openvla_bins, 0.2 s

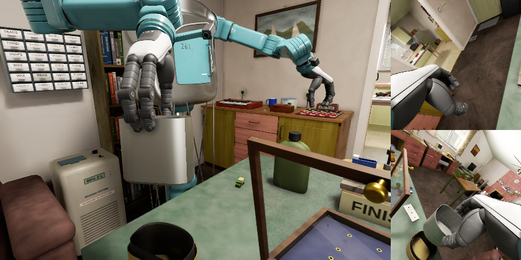R -57 -18 312, 7 99 13, -23 15 -96, 61, tips 15 10 125, 21 85 126, 4 85 125. L 458 -98 777, 2 97 25, -97 8 -24, 45, tips 15 -17 125, 22 -77 125, 4 -77 125. Base. Camera 350, -3 -97 -25

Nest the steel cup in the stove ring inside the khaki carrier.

128 161 135 143 150 137 121 128 128 128 128 128 128 128 128 128 128 128 128 128 128 128 118 128 128 128 128 128 128 128 128 128 128 128 128
